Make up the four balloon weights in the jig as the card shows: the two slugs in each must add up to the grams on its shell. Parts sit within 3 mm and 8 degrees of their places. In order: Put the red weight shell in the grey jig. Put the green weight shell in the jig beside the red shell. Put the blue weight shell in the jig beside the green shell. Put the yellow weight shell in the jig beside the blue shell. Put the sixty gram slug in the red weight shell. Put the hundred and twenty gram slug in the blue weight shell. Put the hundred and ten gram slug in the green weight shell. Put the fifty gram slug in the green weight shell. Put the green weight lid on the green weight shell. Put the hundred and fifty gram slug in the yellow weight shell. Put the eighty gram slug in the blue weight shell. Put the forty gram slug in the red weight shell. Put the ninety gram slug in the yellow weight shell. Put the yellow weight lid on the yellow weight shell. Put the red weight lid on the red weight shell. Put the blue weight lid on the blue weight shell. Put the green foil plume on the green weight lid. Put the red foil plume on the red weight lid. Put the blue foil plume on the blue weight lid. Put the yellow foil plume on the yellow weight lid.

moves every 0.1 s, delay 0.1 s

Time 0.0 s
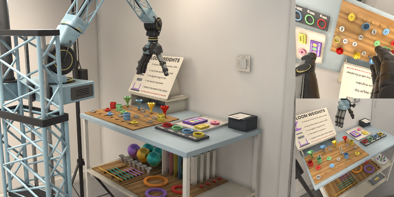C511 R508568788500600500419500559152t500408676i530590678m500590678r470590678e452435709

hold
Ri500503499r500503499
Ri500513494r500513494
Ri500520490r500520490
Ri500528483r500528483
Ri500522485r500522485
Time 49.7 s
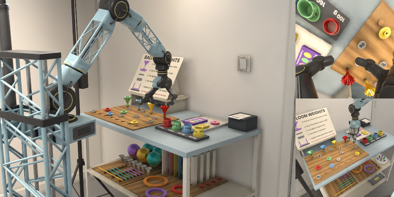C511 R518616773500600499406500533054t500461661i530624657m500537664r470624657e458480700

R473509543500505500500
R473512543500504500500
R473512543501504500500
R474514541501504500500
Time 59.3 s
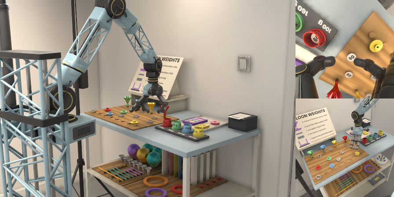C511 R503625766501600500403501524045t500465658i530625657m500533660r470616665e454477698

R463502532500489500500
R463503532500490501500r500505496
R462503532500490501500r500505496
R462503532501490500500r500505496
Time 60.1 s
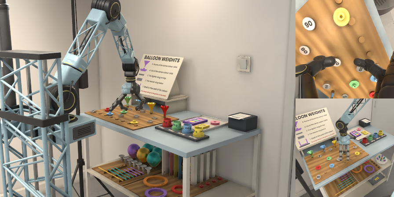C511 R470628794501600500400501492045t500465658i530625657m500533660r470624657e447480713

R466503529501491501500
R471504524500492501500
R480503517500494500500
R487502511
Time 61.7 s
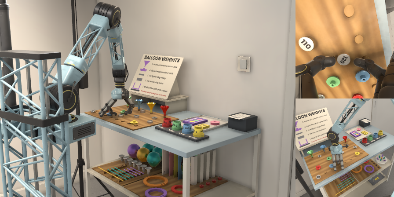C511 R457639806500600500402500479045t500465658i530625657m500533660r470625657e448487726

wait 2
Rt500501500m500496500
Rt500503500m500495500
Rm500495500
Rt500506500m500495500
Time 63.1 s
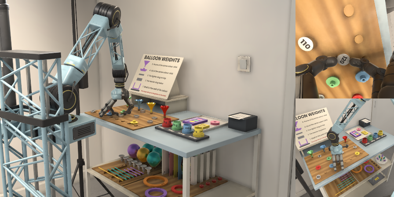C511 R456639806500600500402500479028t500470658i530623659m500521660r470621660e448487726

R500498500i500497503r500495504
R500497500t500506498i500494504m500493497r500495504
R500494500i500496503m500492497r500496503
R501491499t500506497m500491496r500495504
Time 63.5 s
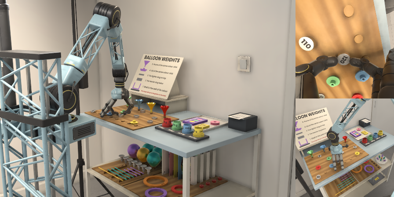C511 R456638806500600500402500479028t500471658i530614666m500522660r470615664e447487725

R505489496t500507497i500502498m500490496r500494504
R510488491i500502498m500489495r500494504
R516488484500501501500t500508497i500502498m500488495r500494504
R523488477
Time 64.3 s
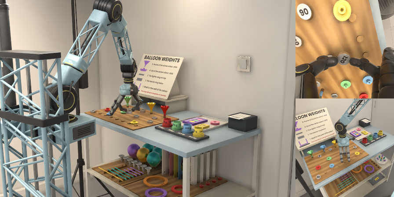C511 R475629789499600500402499482027t500471659i530611669m500522661r470604672e451479709

R537492464499502500500t500511495i500499500m500484492r500495502
R536492465500502500500i500498501m500483491r500496502
R536494465500502500500r500495502
R537494465e504496481
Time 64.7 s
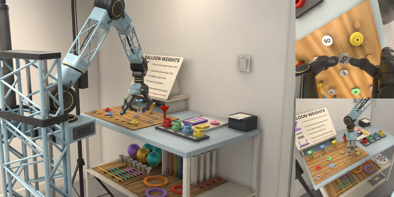C511 R492625771499600500401499485027t500471659i530604672m500522661r470597675e454477697

R537494465499502500500
R537494465
R537496465500502499500i500504497r500498501
R537496465500502499500
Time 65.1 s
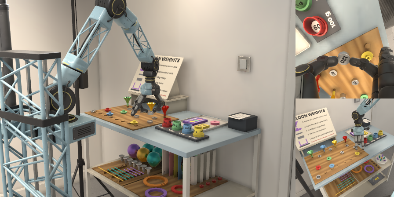C511 R507623758499600500401499487027t500471659i530604673m500522661r470596675e457476689

R536496465500502500500
R536497465
R537498465500502500500
R537497465
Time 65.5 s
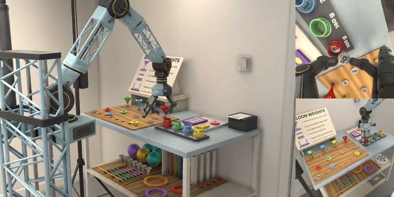C511 R522622742499600501401499490027t500471659i530602674m500522661r470595676e461477681

R537497465499502499500
R537498465499502499500
R535499466500502500500
R535499466500502500500
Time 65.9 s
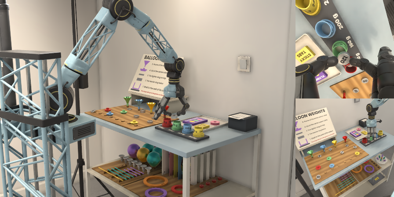C511 R538621727499600500400499492027t500471659i530602674m500522661r470595676e467479673

R531498470500502499500
R525499476
R519499482
R512500488500501500500
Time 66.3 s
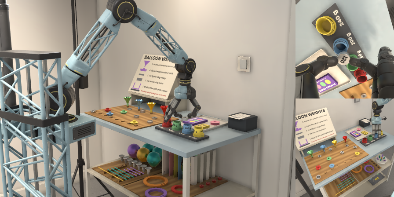C511 R550621716499600500400499494027t500471659i530602674m500522661r470595676e471482668

R506499494
hold
hold
hold
R499505500499500499500
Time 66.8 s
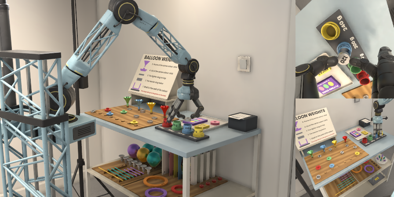C511 R551621714499600501400499495027t500471659i530602674m500522661r470595676e472482668

R499510500
R499512500
R499511499
R499509499
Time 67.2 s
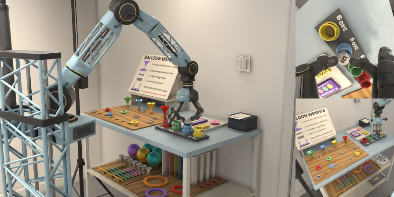C511 R551625714500600500400500495027t500471659i530602674m500522661r470595676e474484669

R500507500500500499500
R501506501
R500506501
R500504500
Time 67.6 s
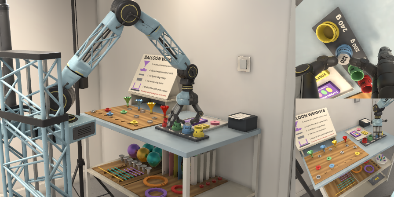C511 R551629714501600500400501495027t500471659i530602674m500522661r470595676e475485669

hold
hold
R500501500t500509496i500505497m500487494
Rt500503499i500502499m500495498
Rt500499500i500501500m500501500
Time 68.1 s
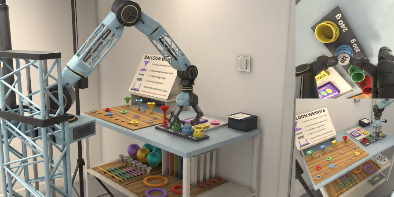C511 R551629714501600500400501495027t500471659i530603674m500522661r470595676e475485669

Ri500499501
Rt500498500
Rm500502500
Rt500496500i500504498m500506500r500505497
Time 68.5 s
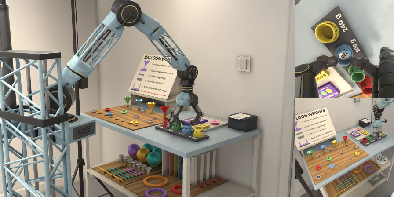C511 R551629714501600500400501495028t500471658i530602674m500522660r470595676e475485669

Rt500492501i500509494m500511500r500514493
Rt500489501i500514490m500514500r500517491
Rt500490501i500517488m500513500r500516490
R500500500t500496500i500514489m500503500r500515489
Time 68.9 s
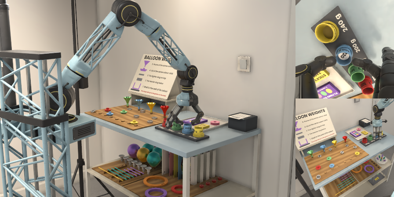C511 R551630714501600500400501495047t500463659i530611668m500533660r470609669e475485669

R499495501t500502499i500510492m500498500r500512490
R497490503t500504499r500509493
R492489510500499500500i500503497r500505496
R486492518m500499500
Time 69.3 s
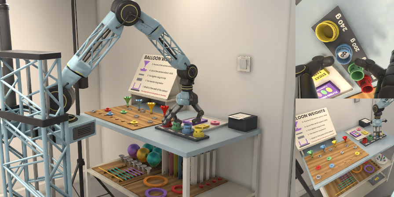C511 R550627715501600500400501495048t500463658i530624658m500534660r470623658e473483670

R478494527500498501500
R473496533500497501500t500501500
R471497536500496500500
R470498537500496500500
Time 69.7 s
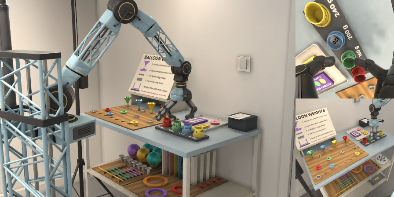C511 R540625728500600500400500491046t500464658i530624657m500533660r470624657e469481675

R469499538500497500500
R469500538500497500500
R469501537500497501500
R470501537500497501500
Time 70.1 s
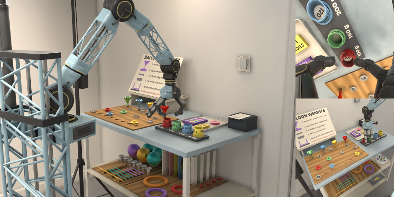C511 R527625744501600500401500486046t500465658i530624657m500533660r470624657e465479683

R470502537500497500500
R469503538500496500500
R469503538501496500500
R470504537501497500500
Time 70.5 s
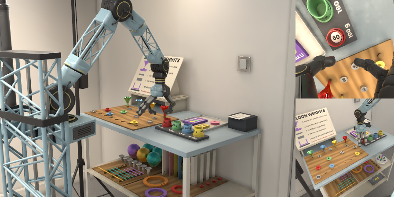C511 R514626761500600499402500481046t500465658i530624657m500533660r470624657e462480692

R470504537500497501500
R469504538500497501500
R470504538500497500500
R469504537500496500500
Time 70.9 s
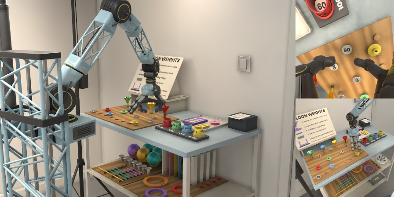C511 R501627777500600499403500477046t500465658i530624657m500533660r470624657e460482702

R469504537501496500500
R470504536501497500500e492506524
R472503534500497500500e492506524
R476503530500497500500e494507520
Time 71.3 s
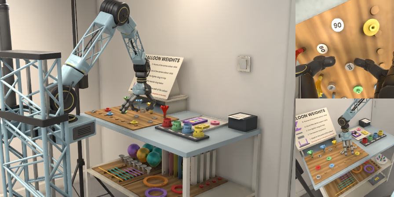C511 R488629793500600499404500472046t500465658i530624657m500533660r470624657e457485712

R484503521e497505513
R490502512e498503507
R495500506501499500500e499501503
hold
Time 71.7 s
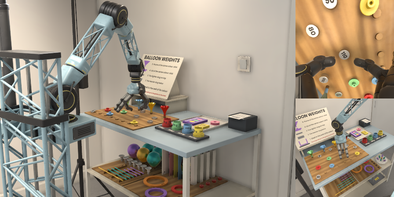C511 R481630801500600499405500470046t500465658i530624657m500533660r470624657e456487717

hold
hold
R500507499
R500515499
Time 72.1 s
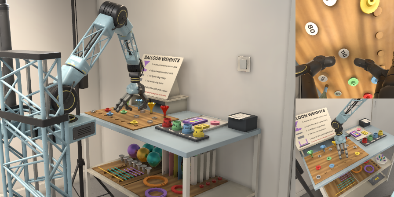C511 R481630802500600500405500469046t500465658i530624657m500533660r470624657e457487717

R501519500
R500517500
R499512500
R499508499
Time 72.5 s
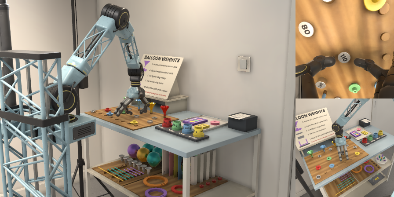C511 R481638802500600500405500469046t500465658i530624657m500533660r470624657e459490720

R500505500
hold
R500500500
hold
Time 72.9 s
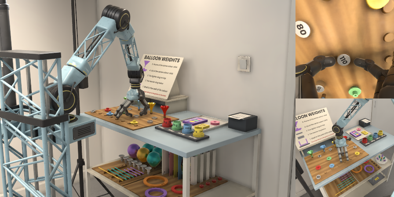C511 R481640802500600500405500469046t500465658i530624657m500533660r470624657e459491720

Rm500498500
Rt500503500m500495500
Rm500495500
Rt500503500m500495500
Rt500506500m500495500
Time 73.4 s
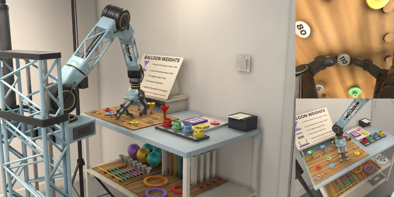C511 R481640801500600500405500469037t500467658i530624657m500528660r470624657e459491720

Rm500495500
Rm500495500
Rt500503500m500495500
Rt500498500m500495500
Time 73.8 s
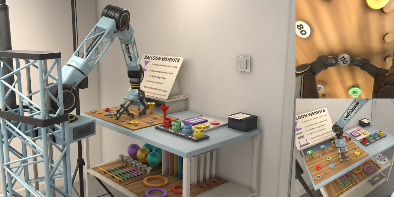C511 R481639801500600500405500469029t500471658i530624657m500523661r470624657e459491720

Rt500501499i500499501m500497498
Rt500502498i500496504m500496497r500496504
R500500500t500505498i500495505m500495498r500494505
R500499500i500493506r500493506
R500497500i500496504m500494498
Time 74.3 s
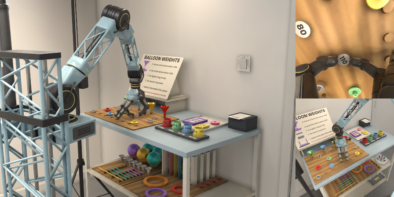C511 R481639802500600500405500469028t500471658i530620661m500522660r470619662e459491720

R500495500t500505498m500493497r500494504
R501493499t500506498i500498502m500492497r500495504
R502491497500501501500m500491496r500494504
R506488492t500507497i500498501m500490496r500494504
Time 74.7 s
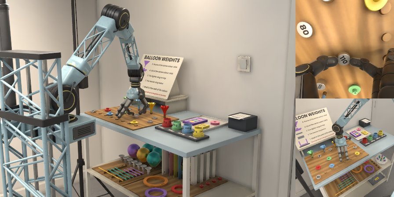C511 R481637801500600500405500469027t500472658i530616665m500522660r470613666e459490719

R511487486500501500500
R517487478t500508497i500496502m500488495r500494503
R522488472500502500500t500509496i500493505m500487494r500494503
R527488468i500492505m500486493r500493504
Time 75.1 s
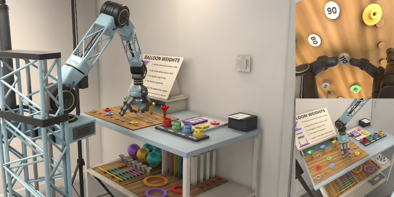C511 R488631792500600500404500471027t500472658i530612667m500522661r470605671e459485711

R529489465500502500500t500510496i500492505m500485493r500495503
R529490464500503500500i500494504r500495503
R529490464500503500500t500510495i500493504m500484492r500495502
R529491464499502500500r500495502
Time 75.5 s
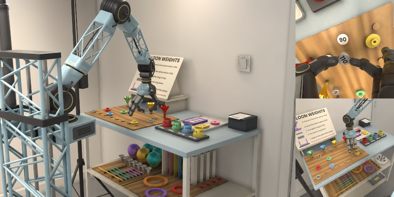C511 R501627777500600501403500475027t500472659i530603673m500522661r470599674e461481699

R529492464499502500500
R529493464500502500500i500497501r500498501
R529494464500503500500
R529495465i500497501
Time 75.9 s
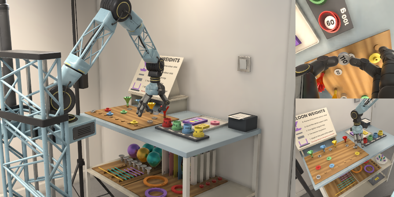C511 R513624761500600501402500478027t500472659i530598675m500522661r470596676e462479689

R529495465500502500500i500497501r500499501
R529496464500503500500
R529496464499503500500
R528497465499502500500
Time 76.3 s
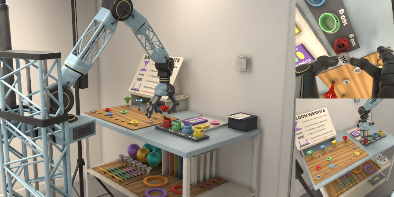C511 R526622745499600500402500482027t500472659i530595676m500522661r470595676e465479681

R527498466500502500500
R524498470500502500500
R520499476
R513499484500501499500
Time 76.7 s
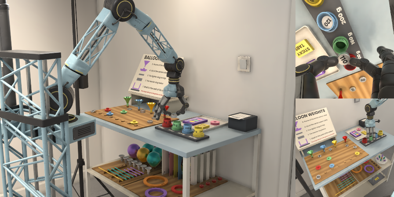C511 R536622732499600500401499484027t500472659i530595676m500522661r470595676e468480674

R508499490
R503499495
hold
hold
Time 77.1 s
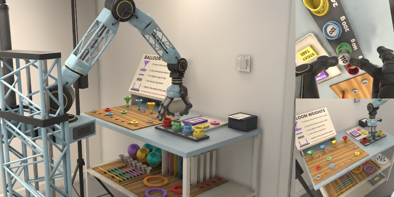C511 R538621729500600501401500484027t500472659i530595676m500522661r470595676e468480673

hold
R500505501
R500511501499501500500
R500513501
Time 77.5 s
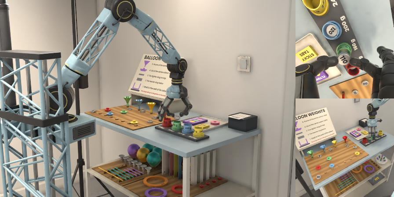C511 R538624729500600500401500485027t500472659i530595676m500522661r470595676e469481674

R500511500
R500508499
R500507500
R500506500
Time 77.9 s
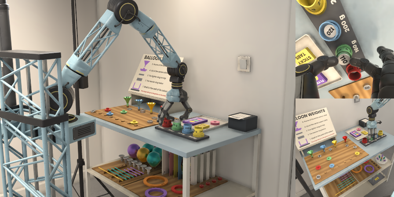C511 R538628730500600500401500485027t500472659i530595676m500522661r470595676e471482675

R500505500
R499503500
hold
hold
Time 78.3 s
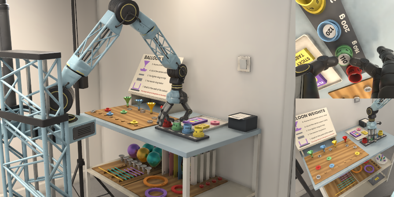C511 R538629730500600500401500485027t500472659i530595676m500522661r470595676e472483675

R500501500
Rt500508496m500488494
Rt500503499m500496498
Rt500499500m500501500
hold
Rt500498500m500501500
Rt500498500m500502500
Rt500495500m500505500
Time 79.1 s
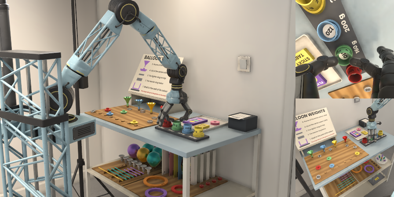C511 R538629730500600500401500485028t500471658i530595676m500522660r470595676e472483675

Rt500491501i500510495m500510500r500510495
Rt500489500i500519489m500514500r500517491
Rt500490500i500520488r500517490
R500500500t500492500i500518488m500503500r500516489
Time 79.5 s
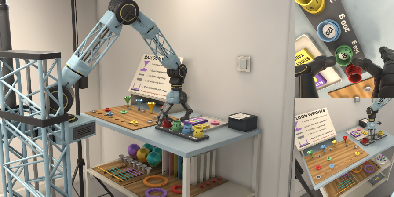C511 R538630730500600500401500485047t500463658i530608669m500533660r470607671e472483675

R499495501t500501500i500512491r500513490
R498490504t500504500i500508494m500497500r500511491
R494488511500499500500t500505500i500504496e491494506
R489488519i500502498r500504497
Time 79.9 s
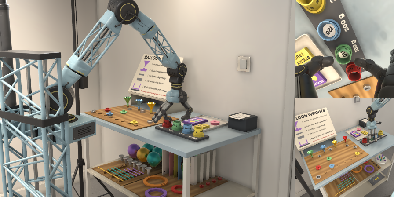C511 R538627731500600500401500485049t500462658i530623658m500534660r470622659e470481676

R483487530500499500500t500502500
R479486538i500503497
R476487543501499500500i500503497
R475487545i500503497
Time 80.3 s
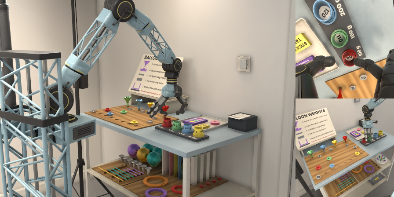C511 R530621745500600500401500484046t500464658i530620661m500533660r470625657e465479682

R474487544501498500500
R474488545i500503497
R475488545i500503497
R475488545501499501500i500506494
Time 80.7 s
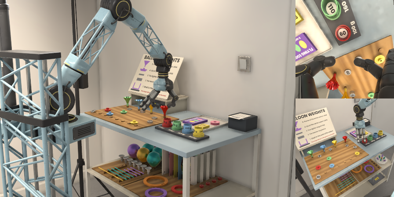C511 R519616764500600501402500482046t500464658i530618663m500533660r470625657e461479691

R475490544
R475490544501498500500
R475492545
R475493545
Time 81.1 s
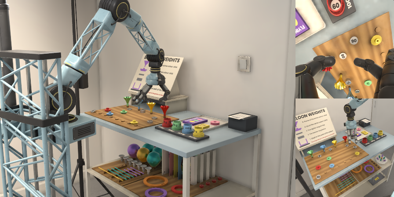C511 R508611784500600502402500480046t500464658i530619662m500533660r470625657e459480700

R475495544501499501500
R474496544
R474497544501499500500
R475500545501498500500
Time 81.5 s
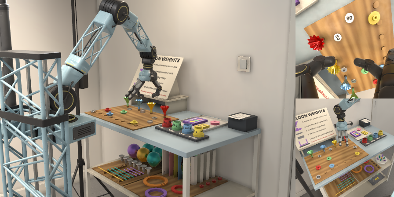C511 R497609804499600502402499479046t500464658i530619662m500533660r470625657e458484711

R475502545
R475504544501499500500
R474506545501499500500
R475509544501499500500
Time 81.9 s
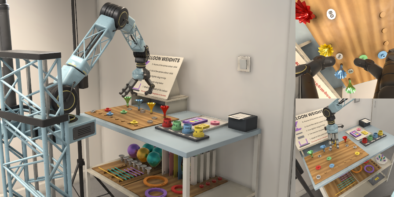C511 R486610823499600503403499477046t500464658i530619662m500533660r470625657e457491724

R475513544501498500500
R475515544
R475518543502499500500
R477521541
